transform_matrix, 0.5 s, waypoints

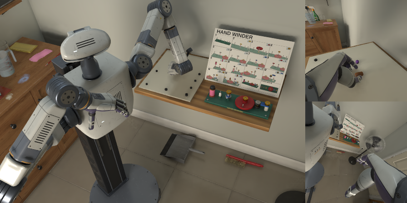R 299 -118 458, -1 0 -100, 18 98 0, 96, tips 15 -12 123, 21 106 124, 4 106 125, -13 107 122, -28 104 102. L -38 606 42, -13 58 -80, 98 22 0, 13, tips 15 -27 124, 15 -67 125, 7 -43 74, -10 -40 66, -21 -39 60. Base. Camera 935 -439 1186, -55 46 -70, 70 71 -9
right matrix: -0.983 0.184 -0.007 0.299 0.184 0.983 -0.002 -0.118 0.007 -0.003 -1.000 0.458; gripper: 0.096; thumb: 0.015 -0.012 0.123; index: 0.021 0.106 0.124; middle: 0.004 0.106 0.125; ring: -0.013 0.107 0.122; little: -0.028 0.104 0.102
left matrix: -0.179 0.975 -0.132 -0.038 0.783 0.222 0.581 0.606 0.596 0.001 -0.803 0.042; gripper: 0.013; thumb: 0.015 -0.027 0.124; index: 0.015 -0.067 0.125; middle: 0.007 -0.043 0.074; ring: -0.010 -0.040 0.066; little: -0.021 -0.039 0.060
base: 0.000 0.000 0.000

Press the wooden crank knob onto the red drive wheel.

left matrix: -0.190 0.971 -0.143 -0.037 0.785 0.238 0.572 0.605 0.590 -0.004 -0.808 0.023; index: 0.015 -0.068 0.125; middle: 0.006 -0.043 0.074; ring: -0.010 -0.041 0.066
